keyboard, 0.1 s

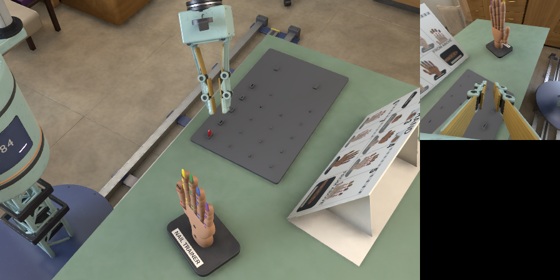R -17 836 795, 11 79 -61, -97 22 12, 22. Base. Camera 968, -4 78 63, 100 5 0

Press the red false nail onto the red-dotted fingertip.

> a2 f8 w3 e4 j2
